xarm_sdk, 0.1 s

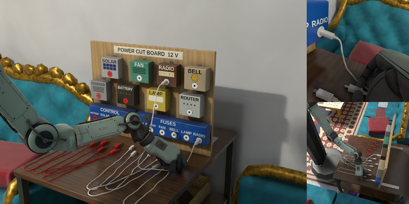R 677 -331 -1, 37 -3 -93, 0 -100 3, 0, tips 22 43 129, 24 69 131, 8 54 76, -14 51 68. Base. Camera -471 -949 694, 81 50 -31, 52 -85 -1
arm.set_servo_cartesian([676.8, -330.7, -0.9, 178.1, -21.8, 0.8])
arm.set_gripper_position(0)
arm.move_thumb(21.9, 43.5, 128.7)
arm.move_index(24.3, 68.6, 131.3)
arm.move_middle(7.9, 53.6, 75.9)
arm.move_ring(-13.5, 50.8, 67.6)
base.move(0.0, 0.0, 0.0)

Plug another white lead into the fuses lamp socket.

arm.set_servo_cartesian([676.4, -330.8, 2.9, 178.1, -21.8, 0.8])
arm.move_thumb(22.9, 54.1, 123.5)
arm.move_index(26.2, 57.8, 125.4)
arm.move_middle(7.9, 53.6, 75.8)
arm.move_ring(-13.5, 50.3, 68.4)
